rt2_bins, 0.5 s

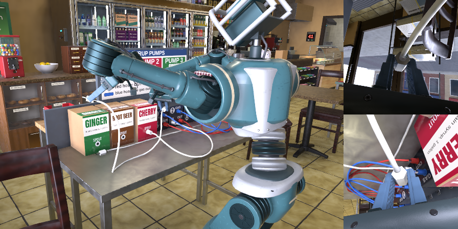R 540 -46 983, 31 -47 -83, 86 50 4, 21. L 467 383 1107, 44 63 -64, -78 62 8, 21. Base. Camera -461 844 1326, 70 -66 -27, -68 -73 2

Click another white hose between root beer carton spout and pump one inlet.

0 129 108 134 131 124 202 254 138 62 95 111 141 62 255 128 128 128
